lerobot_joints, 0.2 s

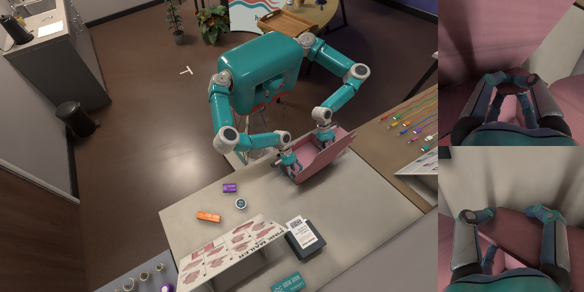R joints 79 46 -94 110 40 -67 -38, 516 -153 36, 58 1 -82, -58 70 -41, 67, tips 0 -40 123, 40 0 123, 0 41 123, -28 0 123. L joints 74 34 -79 102 44 -79 -46, 515 84 47, 52 0 -85, 60 71 37, 2, tips 0 8 122, 9 0 122, 0 -7 122, -9 0 122. Torso joints 401. Base. Camera 799 -632 1035, -53 21 -82, 51 85 -11
{"right_j1.pos": 79.4, "right_j2.pos": 45.9, "right_j3.pos": -94.0, "right_j4.pos": 110.0, "right_j5.pos": 39.8, "right_j6.pos": -67.0, "right_j7.pos": -37.5, "right_grip.pos": 53, "right_thumb_x.pos": 0.0, "right_thumb_y.pos": -39.6, "right_thumb_z.pos": 123.4, "right_index_x.pos": 39.8, "right_index_y.pos": 0.0, "right_index_z.pos": 123.4, "right_middle_x.pos": 0.0, "right_middle_y.pos": 40.6, "right_middle_z.pos": 123.4, "right_ring_x.pos": -27.9, "right_ring_y.pos": 0.0, "right_ring_z.pos": 123.1, "left_j1.pos": 73.6, "left_j2.pos": 33.9, "left_j3.pos": -79.4, "left_j4.pos": 102.2, "left_j5.pos": 43.5, "left_j6.pos": -79.0, "left_j7.pos": -45.7, "left_grip.pos": 1, "left_thumb_x.pos": 0.0, "left_thumb_y.pos": 7.6, "left_thumb_z.pos": 122.2, "left_index_x.pos": 8.7, "left_index_y.pos": 0.0, "left_index_z.pos": 122.4, "left_middle_x.pos": 0.0, "left_middle_y.pos": -7.3, "left_middle_z.pos": 122.0, "left_ring_x.pos": -8.6, "left_ring_y.pos": 0.0, "left_ring_z.pos": 122.4, "t1.pos": 401.0, "forward.pos": 0.0, "left.pos": 0.0, "turn_left.pos": 0.0}

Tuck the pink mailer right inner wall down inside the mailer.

{"right_j1.pos": 78.4, "right_j2.pos": 46.5, "right_j3.pos": -94.7, "right_j4.pos": 110.0, "right_j5.pos": 37.8, "right_j6.pos": -66.3, "right_j7.pos": -37.2, "right_grip.pos": 50, "right_thumb_x.pos": 0.0, "right_thumb_y.pos": -40.5, "right_thumb_z.pos": 123.5, "right_index_x.pos": 40.2, "right_index_y.pos": 0.0, "right_index_z.pos": 123.5, "right_middle_x.pos": 0.0, "right_middle_y.pos": 36.2, "right_middle_z.pos": 123.3, "right_ring_x.pos": -22.9, "right_ring_y.pos": 0.0, "right_ring_z.pos": 123.1, "left_j1.pos": 73.5, "left_j2.pos": 33.7, "left_j3.pos": -79.5, "left_j4.pos": 101.8, "left_j5.pos": 43.8, "left_j6.pos": -78.9, "left_j7.pos": -45.8, "left_grip.pos": 0, "left_thumb_x.pos": 0.0, "left_thumb_y.pos": -2.0, "left_thumb_z.pos": 116.3, "left_index_x.pos": -6.3, "left_index_y.pos": 1.0, "left_index_z.pos": 113.4, "left_middle_x.pos": 0.0, "left_middle_y.pos": 5.7, "left_middle_z.pos": 114.0, "left_ring_x.pos": 5.5, "left_ring_y.pos": 1.0, "left_ring_z.pos": 114.3, "t1.pos": 400.6, "forward.pos": 0.0, "left.pos": 0.0, "turn_left.pos": 0.0}
